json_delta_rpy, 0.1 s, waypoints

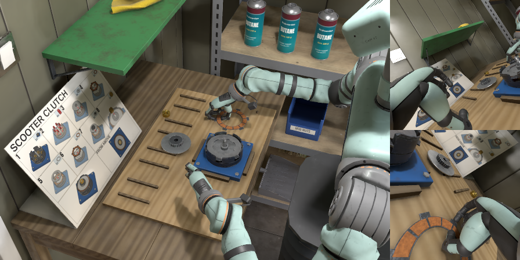R 487 -318 12, 8 3 -100, 93 36 8, 10, tips 14 23 90, 15 55 92, 6 37 57. L 430 52 116, 36 -54 -76, -72 36 -60, 33, tips 13 -8 92, 13 -70 92, 6 -37 62. Base. Camera 155 795 1043, 26 -69 -68, -94 -35 0

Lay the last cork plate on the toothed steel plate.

{"right": {"position": {"x": 0.0, "y": -0.1, "z": 3.9}, "rotation": {"roll": 1.2, "pitch": -3.1, "yaw": 0.0}, "grip": 0.00, "thumb": {"thumb_x": 1.1, "thumb_y": 8.5, "thumb_z": -3.5}, "index": {"index_x": 1.4, "index_y": -12.0, "index_z": -5.0}, "middle": {"middle_x": 0.0, "middle_y": 0.6, "middle_z": -1.5}}, "left": {"position": {"x": -0.5, "y": -0.6, "z": 0.3}, "rotation": {"roll": 0.7, "pitch": -0.3, "yaw": -0.5}, "thumb": {"thumb_x": 0.0, "thumb_y": 0.7, "thumb_z": 0.0}, "index": {"index_x": 0.0, "index_y": 0.5, "index_z": 0.1}, "middle": {"middle_x": 0.0, "middle_y": 0.0, "middle_z": 0.1}}, "base": {"forward": -0.1, "left": 0.0, "turn_left": 0.0}}
